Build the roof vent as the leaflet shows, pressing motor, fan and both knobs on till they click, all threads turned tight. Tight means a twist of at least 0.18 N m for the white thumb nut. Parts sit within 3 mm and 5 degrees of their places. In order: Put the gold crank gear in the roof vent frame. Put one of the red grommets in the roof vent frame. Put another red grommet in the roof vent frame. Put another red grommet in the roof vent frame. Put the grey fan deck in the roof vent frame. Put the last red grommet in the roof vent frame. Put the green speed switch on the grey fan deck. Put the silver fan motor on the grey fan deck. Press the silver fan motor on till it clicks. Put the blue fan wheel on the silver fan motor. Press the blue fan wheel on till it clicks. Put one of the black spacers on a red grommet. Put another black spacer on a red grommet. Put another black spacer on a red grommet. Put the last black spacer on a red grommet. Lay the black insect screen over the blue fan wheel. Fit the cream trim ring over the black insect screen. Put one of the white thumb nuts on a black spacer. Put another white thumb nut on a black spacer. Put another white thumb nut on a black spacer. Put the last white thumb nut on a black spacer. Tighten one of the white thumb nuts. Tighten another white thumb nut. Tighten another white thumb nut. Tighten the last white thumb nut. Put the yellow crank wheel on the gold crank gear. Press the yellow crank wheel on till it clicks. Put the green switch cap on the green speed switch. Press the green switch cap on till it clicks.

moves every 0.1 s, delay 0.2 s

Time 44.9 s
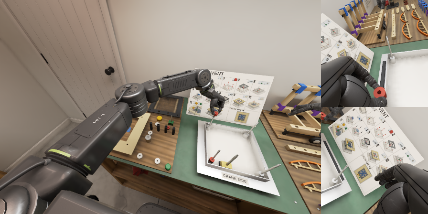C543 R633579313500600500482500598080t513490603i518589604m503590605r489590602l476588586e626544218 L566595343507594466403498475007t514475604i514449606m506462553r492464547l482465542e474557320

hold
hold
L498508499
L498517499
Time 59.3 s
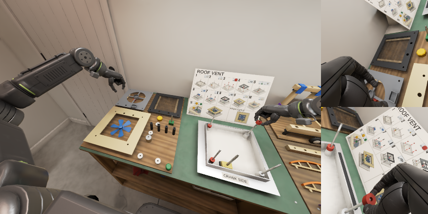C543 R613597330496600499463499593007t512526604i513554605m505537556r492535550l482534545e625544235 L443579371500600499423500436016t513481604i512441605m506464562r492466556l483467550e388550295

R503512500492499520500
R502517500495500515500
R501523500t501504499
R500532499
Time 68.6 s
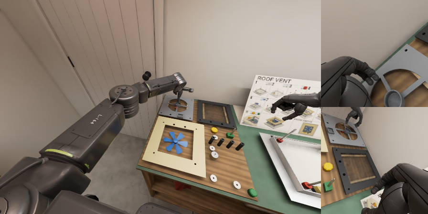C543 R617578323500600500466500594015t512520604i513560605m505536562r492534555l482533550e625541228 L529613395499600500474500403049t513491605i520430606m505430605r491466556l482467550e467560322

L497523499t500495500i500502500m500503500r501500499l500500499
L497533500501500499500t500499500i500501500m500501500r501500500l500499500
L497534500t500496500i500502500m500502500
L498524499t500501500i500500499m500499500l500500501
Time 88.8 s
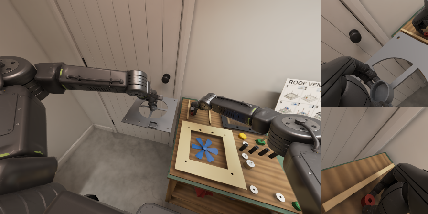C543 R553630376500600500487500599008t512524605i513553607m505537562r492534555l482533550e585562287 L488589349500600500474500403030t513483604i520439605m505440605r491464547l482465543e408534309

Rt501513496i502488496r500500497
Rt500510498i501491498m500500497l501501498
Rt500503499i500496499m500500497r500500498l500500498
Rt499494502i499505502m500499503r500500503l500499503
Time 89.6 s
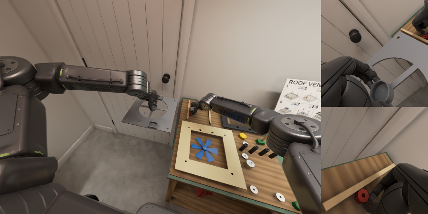C543 R552630376500600500487500599000t512530604i514546606m505536561r492534555l482532550e585562287 L488589349500600500474500403030t513483604i520439605m505440605r491464547l482465543e408534309

R500483498500501501500t500505500
R499476498501505502500t501504499i501496499
R499477497501510505500t501509497i502490497m500500498r500500498l500500498
R498481496501516508500t500505498i501493498m500500497
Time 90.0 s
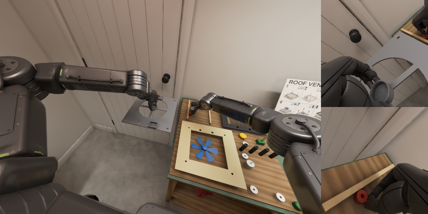C543 R552628376500600500487500599000t512534605i514544605m505536562r492534555l482533550e586560287 L488589349500600500474500403030t513483604i520439605m505440605r491464547l482465543e408534309

R498485496501519510500t500505498r500500497l500500498
R497488496501521511500m500500498l500500498
R497489496502522511500m500501498r499500498l500501498
R497490496502522511500t501505498i501496498e503495498
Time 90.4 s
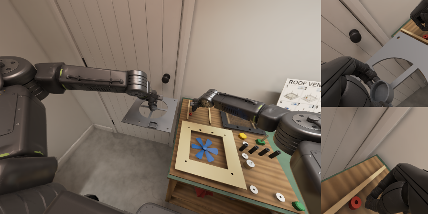C543 R552622375492600502503499600000t512534605i514542605m505536559r492534553l482533548e588558286 L488589349500600500474500403030t513483604i520439605m505440605r491464547l482465543e408534309

R497490496502521511500r500501499
R498491496501519510500
R499493497501516508500t500504499i500499500m500500501l501500501
R499495497501511505500m500499502r500499501l501499502
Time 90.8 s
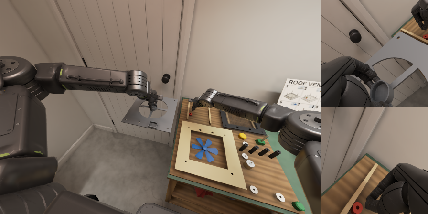C543 R550619375481598507526499596000t512532605i515540605m505537557r492535551l482534546e590556285 L488590349500600500474500403030t513483604i520439605m505440605r491464547l482465543e408534309

Ri500501500r500499502
Rt501507498i501497499m500500501r500500501l500500501
Rt501506498m500500499r500500499l500500499
Rt501505498i501498499 Lt503464486
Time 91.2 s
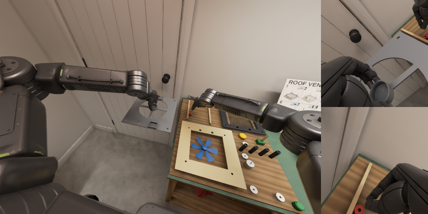C543 R550618374477597510538500593000t512533605i514542605m505536559r492534553l483533548e590556285 L488590349500600500474500403030t513483604i520439605m505440605r491464547l482465543e408534309

hold
Rr499500500
Rt500504499i500501500m500500501
Rt500496501i499508502m500500507r500500501l500500501
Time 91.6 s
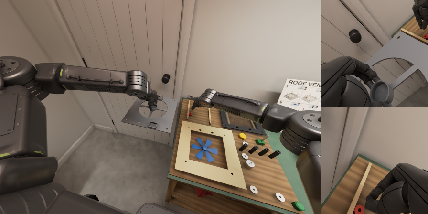C543 R550618374477597510538500592000t512533604i515541605m505536558r492534552l482533547e590556285 L488590349500600500474500403030t512483604i520439605m505440605r491464547l482465543e408534309

Rt500482503i500526504m499505525
Rt499468502i501543501m499525542r500500502l500500501
Rt501465499i504542497m500546538l500500501
Rt501471496i505526496m501544522r500500502l500500501
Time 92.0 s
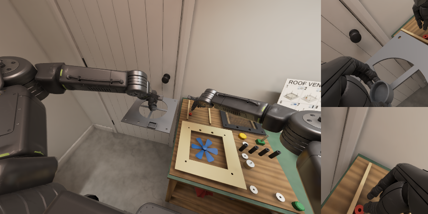C543 R550618374477597510538500592010t512523607i515554608m505537574r492534552l482533547e590556285 L488590349500600500474500403030t512483604i520439605m505440605r491464547l482465543e408534309

Ri504513496r500500502l500500501
Ri502506498m501515500l500500501
Rl500500501
Rt500504501i500497500m500494499 Lt505464485
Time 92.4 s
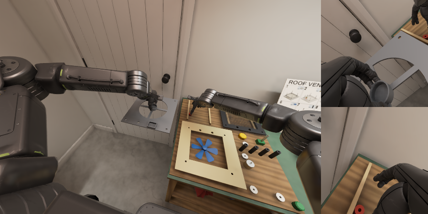C543 R550618374477597510538500593080t513490603i520587605m505583606r492534555l482533549e590556285 L488590349500600500474500403030t512483604i520439605m505440605r491464547l482465543e408534309

Rt500511502i500490501m500488500l501500501
Rt500513501i500489500m500488500
Rt500513500m500489500
Rt500510500i500493499m500488500
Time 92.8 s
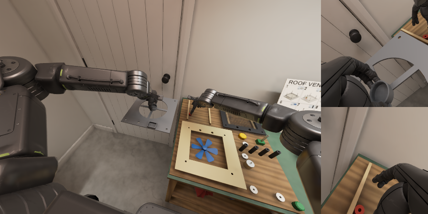C543 R550618374477597510538500593071t513496605i520580607m505579605r492534555l482533550e590556285 L488590349500600500474500403030t512483604i520439605m505440605r491464547l482465543e408534309

Rt500511500i500490500m500488500
Rt500513500i500488500m500489500
Rt500511500i500489500m500495500
Rt500503500i500495500m500496500
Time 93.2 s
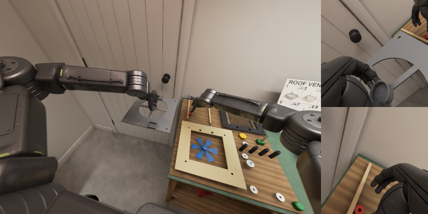C543 R550618374477597510538500593041t513512605i520567606m505563605r492534555l482533550e590556285 L488590349500600500474500403030t512483604i520439605m505440605r491464547l482465543e408534309

Rt500503500i500496500
Rt500502499m500497499
Rt500501500m500499500
Rt500501500
Rm500501501
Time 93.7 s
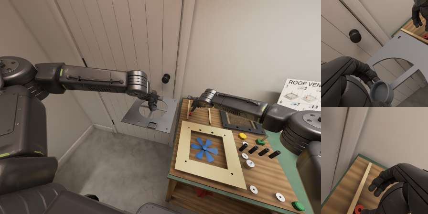C543 R550618374477597510538500593028t513518604i520560606m505559605r492534555l482533550e590556285 L488590349500600500474500403030t512483604i520439605m505440605r491464547l482465543e408534309

Rt500501500m500501500 Lt506464485
hold
hold
R500506498500500501500
R500514499
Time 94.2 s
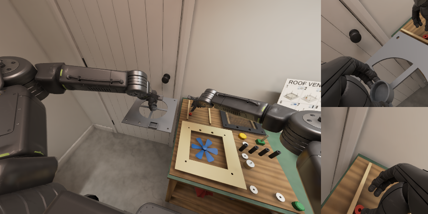C543 R550618374477597510538500593028t513519605i520560606m505560605r492534555l482533550e590556285 L488590349500600500474500403031t514483604i520439605m505441605r491464547l482465543e408534309

R500523499
R500528499500501500500
R500528498
R500523498e493512503
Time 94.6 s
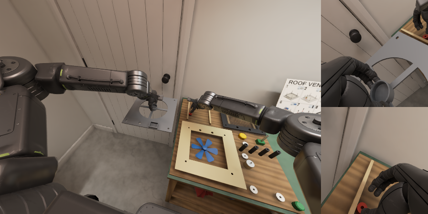C543 R550622375476596510538500593028t513519605i520560606m505560605r492534555l482533550e590559285 L488590349500600500474500403031t514483604i520439605m505441605r491464547l482465543e408534309

R500515498500500500500
hold
hold
hold
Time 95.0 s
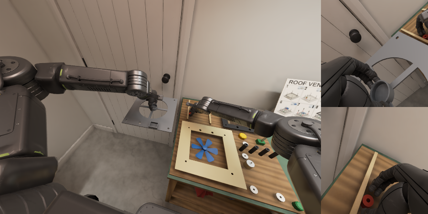C543 R550629374476597510539500592028t513519605i520560606m505560605r492534555l482533550e588562286 L488589349500600500474500403031t514483604i520439605m505441605r491464547l482465543e408534309

Lt503464485
hold
R500499499t500503500i500497500m500498500
R499500500t500505500i500494500m500495500
Rt500505500
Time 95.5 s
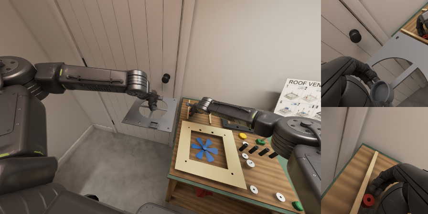C543 R550630374476597510539500592028t513519605i520559606m505560605r492534555l482533550e588563286 L488589349500600500474500403031t514483604i520439605m505441605r491464547l482465543e408534309

R499501500t500505500i500494500m500495500
Rt500504500i500494500m500495500
Rt500504500i500494500m500495500
R501501499t500499500i500499499m500495500
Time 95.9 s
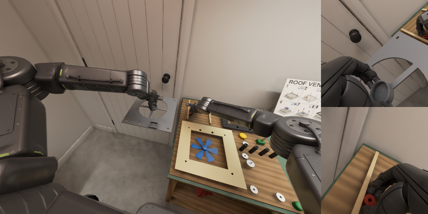C543 R549630375476597510538500592018t513524605i520554606m505555605r492534555l482533550e587563286 L488589349500600500474500403031t514483604i520439605m505441605r491464547l482465543e408534309

R501501498500499500500i500500499m500495500
Rm500495500
Rt500508498i499495499m500499499 Lt502464485
R500501498t501514496i499493498m500498498r500500498l500500498
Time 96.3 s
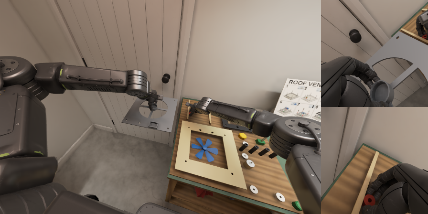C543 R549630375476597510538500592015t513523605i520552605m505550605r492534555l482533550e587563286 L488589349500600500474500403031t514483604i520439605m505441605r491464547l482465543e408534309

R500501498500501500500t501518495i499491498m499496497
R500500499r500500497
Rt502515496l501500498
Ri498491497m500495498r500500498
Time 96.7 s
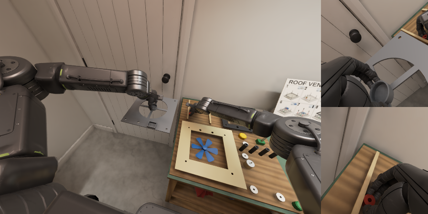C543 R549630375476597510538500593012t512525604i520550605m505549605r492534554l482533549e587563286 L488589349500600500474500403030t512483604i520439605m505440605r491464547l482465543e408534309

Rr500500498l501500498
hold
Rr500500498l500500498
R501499498
R501497498t503514496r500500498l500500498
R502490498 Lt506464485
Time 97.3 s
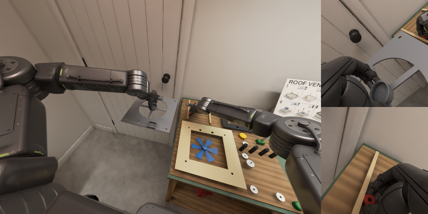C543 R549630375476597510539500592011t512526604i521550606m505549605r492534550l483533545e587563286 L488589349500600500474500403030t511483604i520439605m505440605r491464547l482465543e408534309

R504482496t503510497i498492497m500497499r500501498l500501499
R508471486500499500500
R512463474500498500500l500501499e529475483
R517460459500497501500m500498499r499501499e541472473
